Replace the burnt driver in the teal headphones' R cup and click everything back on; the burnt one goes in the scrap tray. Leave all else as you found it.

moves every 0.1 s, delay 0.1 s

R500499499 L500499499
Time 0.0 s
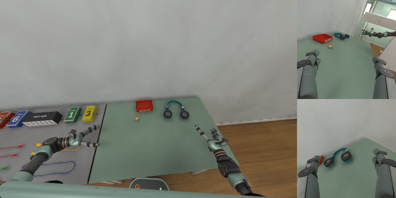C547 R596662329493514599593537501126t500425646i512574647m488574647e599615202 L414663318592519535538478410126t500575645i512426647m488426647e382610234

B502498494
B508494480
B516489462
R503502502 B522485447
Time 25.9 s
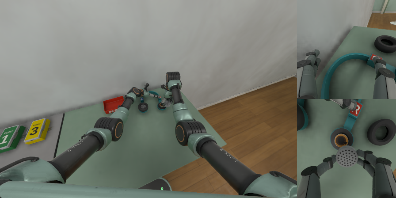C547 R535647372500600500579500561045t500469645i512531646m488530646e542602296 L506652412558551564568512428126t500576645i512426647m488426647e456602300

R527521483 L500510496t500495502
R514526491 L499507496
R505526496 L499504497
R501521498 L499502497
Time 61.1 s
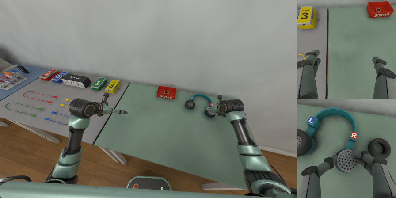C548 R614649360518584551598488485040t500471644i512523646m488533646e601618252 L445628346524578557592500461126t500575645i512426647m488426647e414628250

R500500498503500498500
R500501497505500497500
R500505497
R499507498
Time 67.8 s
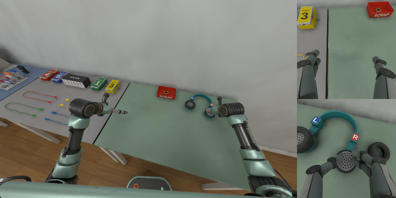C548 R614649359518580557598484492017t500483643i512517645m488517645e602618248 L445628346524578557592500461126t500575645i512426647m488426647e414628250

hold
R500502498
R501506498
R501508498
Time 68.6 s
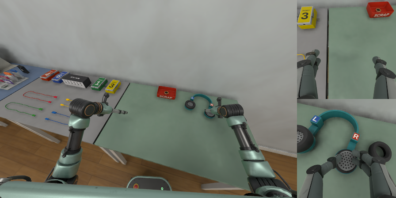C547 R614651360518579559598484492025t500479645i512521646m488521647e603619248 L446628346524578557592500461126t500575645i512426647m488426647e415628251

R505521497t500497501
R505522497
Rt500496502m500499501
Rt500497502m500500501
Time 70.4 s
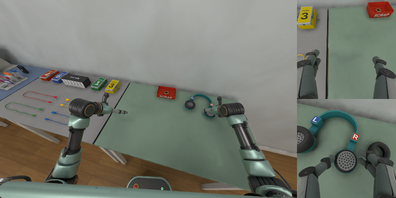C548 R614650359518580557598484492057t500462646i512536646m488536647e602618248 L445628346524578557592501461126t500575645i512426647m488426647e414628250

R501512501494505506500
R501511501494505505500
R500506500
R499501499499501501500
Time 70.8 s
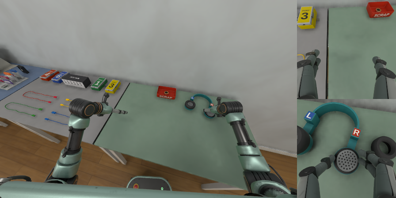C548 R614654360515585550599490486057t500462646i512536646m488536647e600619252 L445628346524578557592501461126t500575645i512426647m488426647e414628250

hold
R500499499t500504500i500496500m500496500
Rt500505500i500495500m500495500
Rt500505500m500495500
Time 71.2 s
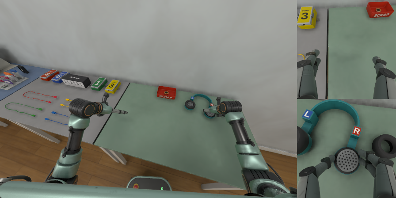C548 R614655360515586549599491486055t500463646i512535646m488536647e600619253 L445628346524578557592500461126t500575645i512426647m488426647e414628250

Rt500505500i500495500m500501500
Rt500506500i500495500m500501500
Rt500500499i500495500
Rt500499500i500495500
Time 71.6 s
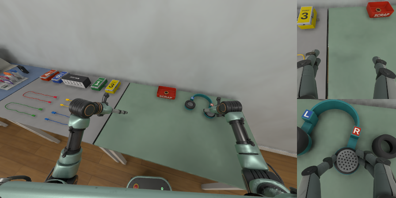C548 R614655360515586549599491486047t500468646i512529646m488535647e600619253 L445628346524578557592501461126t500575645i512426647m488426647e414628250

Rt500508498i500495499m500494499
Rt500523493i500486496m500484497
Rt500535486i500477492m500475493
Rt500537484i500475491m500473492
R500498498i500475491m500472492
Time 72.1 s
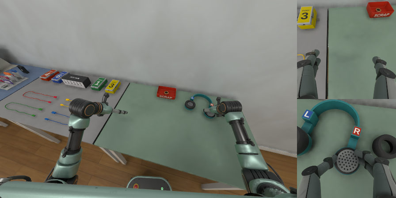C548 R614655360515586549599491486044t500469645i512526646m488534646e600619253 L445628346524578557592500461126t500575645i512426647m488426647e414628250

R500497498m500470491
hold
Rt500527490i500483495m500477495
R500498499t500509498i500494499m500492499
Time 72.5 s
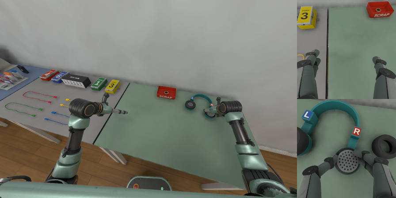C548 R614655360516586549598490486040t500472645i512524645m488534646e600619252 L445628345524578557592501461126t500575645i512426647m488426647e414628250

R500499499t500499500i500501500m500501500
R500500499t500498500i500502500m500502500
Rt500497500i500504500m500503500
Rt500496500i500505501m500503500
Rt500492500i500514501m500506500
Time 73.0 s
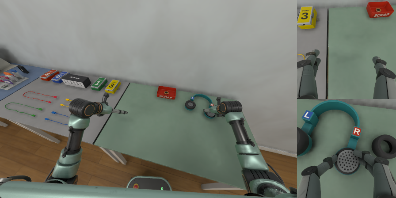C548 R614655360515586549599491486045t500469645i512525645m488537647e600619253 L445628346524578557592501461126t500575645i512426647m488426647e414628250

Ri500516501m500504500
Ri500514501m500500499
R499497499i500504501m500497500
R499488499i500499500
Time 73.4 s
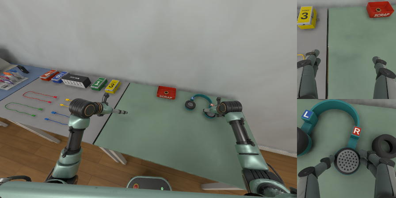C548 R614655360515586549599491486062t500461645i512540646m488541647e600619253 L445628346524578557592501461126t500575645i512426647m488426647e414628250

R502478499i500497500
R515472501502501500500
R531474501503503501500t500495500i500503500m500504500
R546483502505504501500t500487500i500512500m500513500
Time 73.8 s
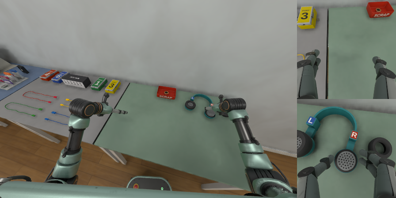C548 R616648360515585550598491485061t500461645i512539646m488538647e604616253 L445628346524578557592500461126t500575645i512426647m488426647e414628250

R553494502505505502500t500486500i500514500m500514500
R553504502505505502500
R549508503505504501500i500505500
R535513501504503500500
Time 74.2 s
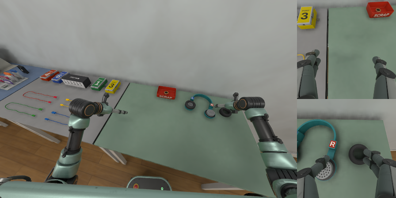C548 R636645362517582554597495478087t500448645i512551647m488551647e614607252 L445628346524578557592501461126t500575645i512426647m488426647e414628250

R518513500
R506509499501501500500
hold
hold
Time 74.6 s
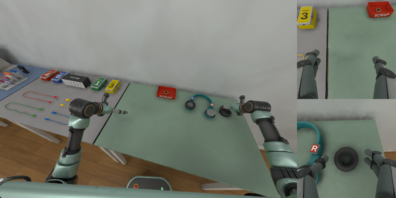C548 R647650362518581556597496475089t500446645i512553647m488553647e615606252 L445628346524578557592501461126t500575645i512426647m488426647e414628250

hold
hold
hold
R499498499
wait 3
R499505499t500502500i500498500m500498500
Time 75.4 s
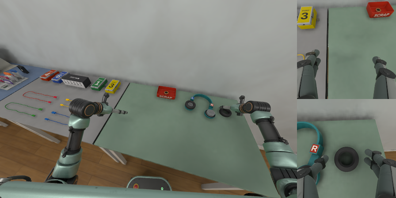C548 R647650362518581557597496475089t500446645i512553647m488553647e615606252 L445628346524578557592501461126t500575645i512426647m488426647e414628250

R499511499
R499515499i500498500
R499516500
R499516500i500499500
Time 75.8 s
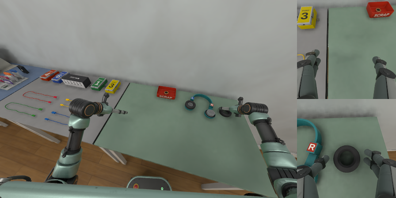C548 R647654362518581557597496475086t500448645i512551647m488551647e614607253 L445628346524578557592501461126t500575645i512426647m488426647e414628250

R499513499
R499507499
R499502499
hold
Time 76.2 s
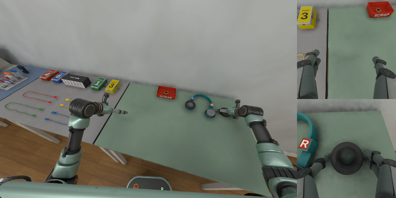C548 R646660362518581557597496475086t500448645i512551647m488551647e612609253 L445628346524578557592501461126t500575645i512426647m488426647e414628250

Rt500504500i500496500m500496500
Rt500505500i500495500m500495500
Ri500495500
Rt500503500i500495500m500495500
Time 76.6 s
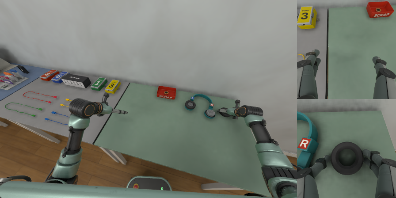C548 R646660362518580557597496475079t500451645i512547647m488549647e612609254 L445628346524578557592501461126t500575645i512426647m488426647e414628250

Ri500495500m500495500
Rt500502500i500495500m500495500
Rt500498500i500501500m500495500
Ri500501500m500495500
Rm500495500
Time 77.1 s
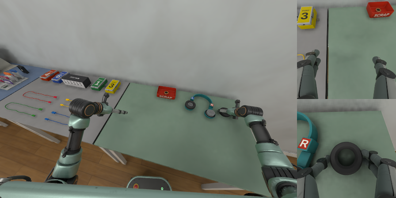C548 R646660362518581557597496475075t500452645i512544647m488545646e612609254 L445628346524578557592501461126t500575645i512426647m488426647e414628250

Rt500508500i500494500m500495500
Rt500524498i500483499m500484499
Rt500536493i500473496m500474496
Rt500538491i500471494m500470494
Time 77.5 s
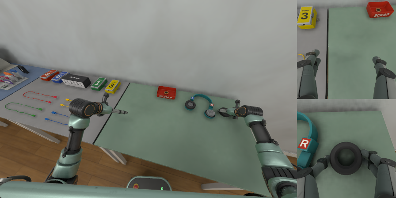C548 R646660362518581557597496475072t500454645i512542647m488544646e612609254 L445628346524578557592501461126t500575645i512426647m488426647e414628250

Rt500538490i500469493m500468493
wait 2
R499490499
R499481499
R495468499
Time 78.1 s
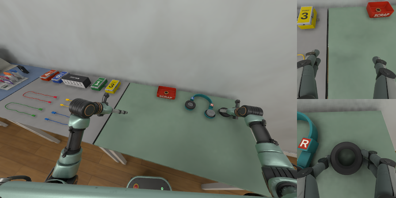C548 R646659362518581556597496475070t500456645i512542647m488543646e612609253 L445628346524578557592501461126t500575645i512426647m488426647e414628250

R487463497
R472467495
R459479493
R451489493
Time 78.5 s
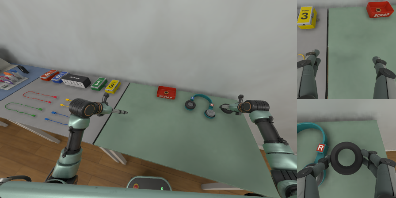C548 R641647361518580557597496475070t500456645i512542647m488543646e615606250 L445628346524578557592501461126t500575645i512426647m488426647e414628250

R449496494
R454500494
R462503494
R474508495
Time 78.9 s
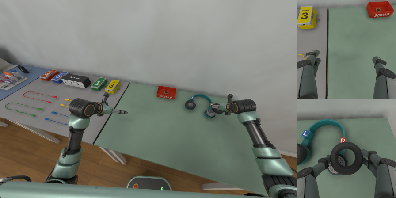C548 R621644359518580557597496475070t500456645i512542647m488543646e610613248 L445628346524578557592501461126t500575645i512426647m488426647e414628250

R486511497
R494508499500499500500
hold
hold
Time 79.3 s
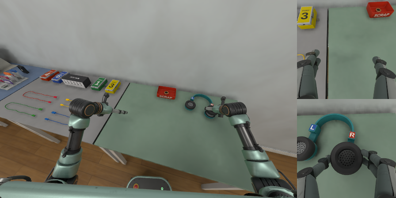C548 R614648358518581557597496475070t500456645i512542647m488543646e604617247 L445628346524578557592500461126t500575645i512426647m488426647e414628250

hold
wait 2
R501504499
R501509498
R501512498
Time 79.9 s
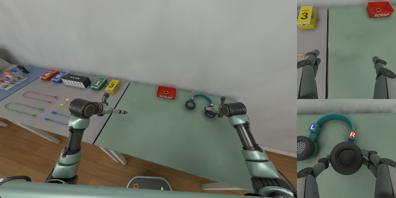C548 R614649358518580557597496476070t500456645i512542647m488543646e604617247 L445628346524578557592500461126t500575645i512426647m488426647e414628250

R501511498t500529494i500476496m500476496
R500509498t500510500i500492500m500491500
R500506499t500499500i500501500m500501500
Rt500498500i500502500m500502500
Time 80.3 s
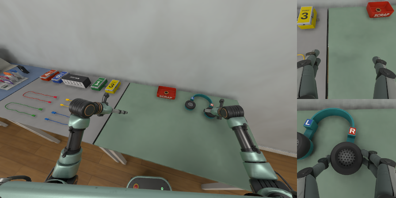C548 R614654357517581557597496476071t500455645i512542647m488543646e603619246 L445628346524578557592501461126t500575645i512426647m488426647e414628250

Rt500497500i500503500m500503500
Rt500497500i500504500m500504500
R500498499t500496500i500505500m500504500
R500490501500497498500t500498500i500503500m500502500
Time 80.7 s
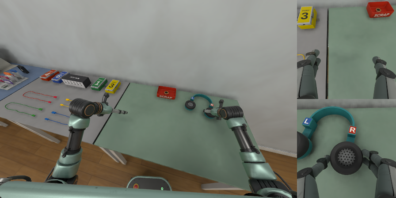C548 R614655357518581557597496476078t500452645i512546647m488547647e602619246 L445628346524578557592501461126t500575645i512426647m488426647e414628250

R500483502499494496500
R500479502499493495500
R499481502499494495500
R499488501499496497500
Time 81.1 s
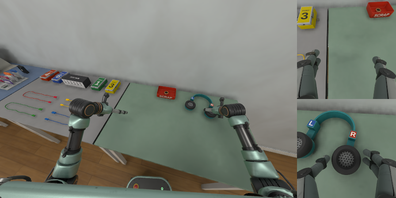C548 R614649358517580557598491482082t500450645i512549647m488549647e604617247 L445628346524578557592500461126t500575645i512426647m488426647e414628250

hold
R500498499
Rt500506500i500496500m500496500
Rt500514500i500489500m500488500
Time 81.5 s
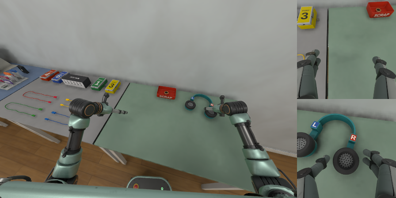C548 R614647359518580557598489486082t500450645i512549647m488549647e605617248 L445628346524578557592500461126t500575645i512426647m488426647e414628250

Rt500512500i500489500m500488500
Rt500508500i500488500m500488500
Rt500505500i500494500m500494500
Rt500509499i500493499m500493499
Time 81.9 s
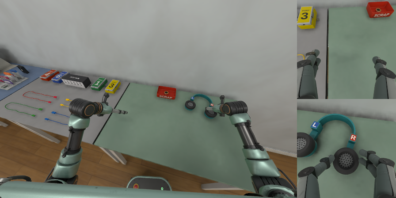C548 R614647359517580557598489486058t500462645i512538647m488537647e605617248 L445628346524578557592500461126t500575645i512426647m488426647e414628250

Rt500502500i500497500m500497500
Rt500503500i500497500m500497500
Rt500516497i500487498m500487498
Rt500502500i500498500m500498500
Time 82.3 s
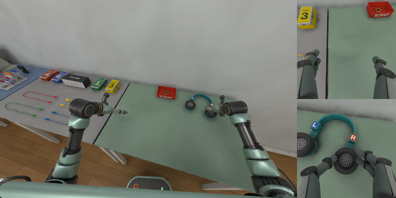C548 R614647359518580557598489486048t500467645i512532647m488532646e605617248 L445628346524578557592501461126t500575645i512426647m488426647e414628250

Rt500509498i500492499m500493499
R500502499t500493502i500504501m500505501
R501506498
R501508498t500494501
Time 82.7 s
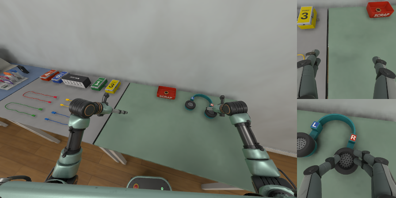C548 R614647359518580557598489486033t500475644i512525646m488525646e604617248 L445628346524578557592501461126t500575645i512426647m488426647e414628250

R501508498
R501512498t500496501
R502515498t500496501i500501500m500502501
R503518497t500495501m500502501
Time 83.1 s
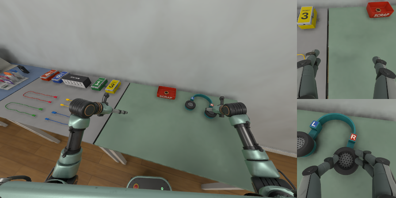C547 R615648359518579558598489486040t500472645i512529647m488529646e605617248 L446628346524578558592500461126t500575645i512426647m488426647e415628251

R503521497t500494502m500502502
Rt500493502m500503502
R503521497
Rt500492502
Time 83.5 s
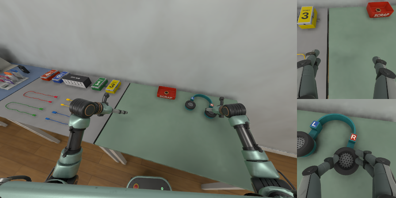C547 R616649360518578559598488486040t500473644i512530647m488529646e605618248 L446628346524578558592500461126t500575645i512426647m488426647e415629251

Rt500491502
R503519497t500488502i500502500m500505502
R503514498t500487503m500506503
R501507499t500486503
R500500499t500486503m500508503
R498495500t500484502i500503500m500511502
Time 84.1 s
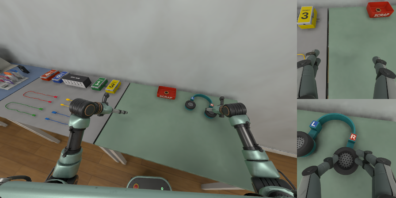C547 R615648359518579558598488486042t500471645i512531647m488528646e605617248 L446628346524578557592500461126t500575645i512426647m488426647e415629251

R498495500t500476500i500511500m500516500
Rt500484498i500517500m500515498
Rt500494498m500510498
Rt500501500
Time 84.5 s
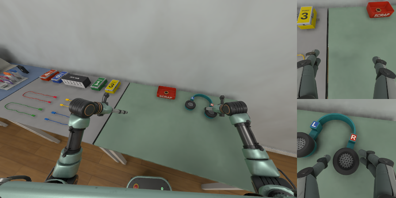C548 R614647359517580557598489486077t500448646i512540647m488545648e604617248 L445628346524578557592500461126t500575645i512426647m488426647e414628250

Rt500503500
R500500500
R500507499500503502500
R499514497500506504500
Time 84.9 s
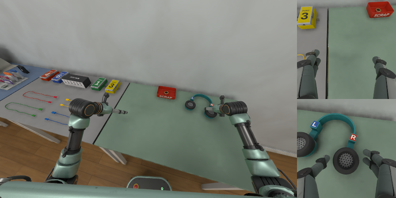C548 R614647359517580557598489486082t500450646i512548647m488549647e604617248 L445628346524578557592501461126t500575645i512426647m488426647e414628250

R499517496500507505500
R499516496500507505500
R500510497
hold
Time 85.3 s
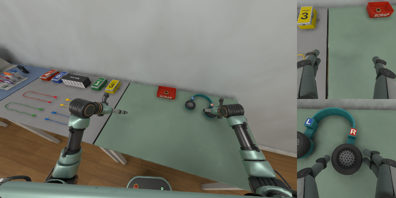C548 R614654358517582555597495477082t500450646i512549647m488549647e602619247 L445628346524578557592500461126t500575645i512426647m488426647e414628250

hold
R499499499500500501500t500504500i500496500m500496500
Rt500505500i500495500m500495500
R500499499500500500500i500495500m500495500
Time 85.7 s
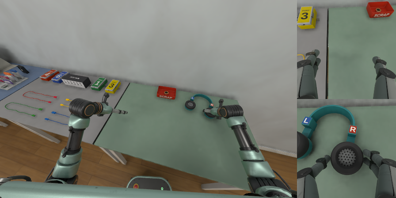C548 R614655358517582555597497476079t500452646i512547647m488547647e602619247 L445628346524578557592500461126t500575645i512426647m488426647e414628250

Rt500503500i500495500m500499500
Rt500503500m500496500
Rt500518498i500486499m500485499
Rt500532493i500475496m500474496
Rt500536491i500471495m500471495
Rt500538490i500469494m500468494
R500497499i500468494
R500496499
hold
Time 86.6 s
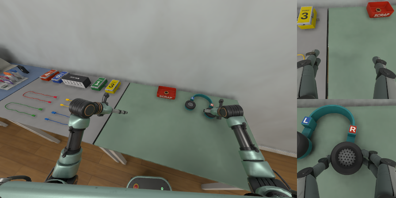C548 R614655357517582554597496476070t500456645i512543647m488544646e602619247 L445628346524578557592500461126t500575645i512426647m488426647e414628250

Rt500529494i500476496m500476496
R499498499t500510499i500492499m500492499
R499499499t500499500i500501500m500501500
Rt500498500i500502500m500502500
Rt500497500i500503500m500503500
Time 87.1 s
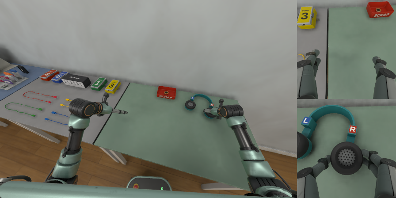C548 R614655358517582555597496476074t500454645i512544647m488545646e602619247 L445628345524578557592501461126t500575645i512426647m488426647e414628250

Rt500496500i500504500m500503500
Rt500494500i500506500m500506500
R500500499t500496500m500504500
Ri500503500m500502500
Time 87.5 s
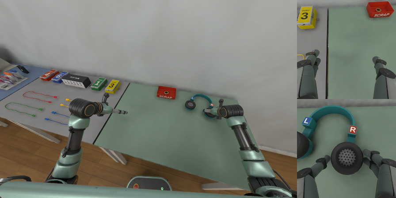C548 R614654358517582555597496476083t500449645i512549647m488550646e602619247 L445628346524578557592501461126t500575645i512426647m488426647e414628250

R500498499i500501500
R499491499
R499481499
R498470498
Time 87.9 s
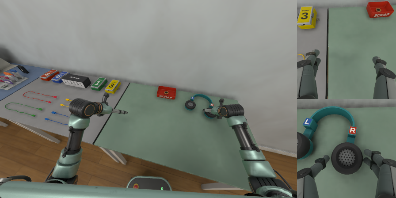C548 R614653358517582555597496476085t500448645i512551647m488551646e602618247 L445628346524578557592501461126t500575645i512426647m488426647e414628250

R494462497t500496500i500504500m500504500
R480464493t500493500i500507500m500507500
R467469489
R458476486t500496500
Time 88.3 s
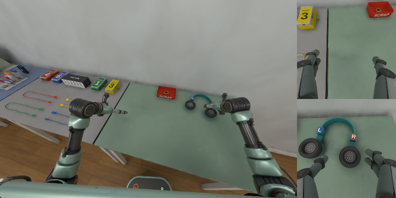C548 R609639356517582555597496476095t500444645i512555647m488555647e605616249 L445628346524578557592501461126t500575645i512426647m488426647e414628250

R456479485
R458482486
R462484487
R472488491
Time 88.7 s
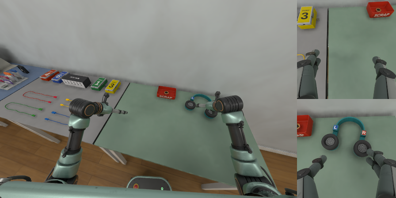C548 R592631350517582555597496475099t500441645i512557647m488557646e594623250 L445628346524578557592501461126t500575645i512426647m488426647e414628250

R481491493
R490495496
hold
hold
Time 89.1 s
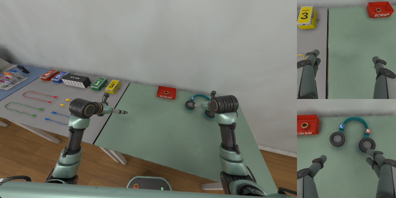C548 R585628348517582555597496476099t500441645i512558647m488557646e583627252 L446628346524578557592500461126t500575645i512426647m488426647e414628250

hold
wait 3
R501500499
hold
hold
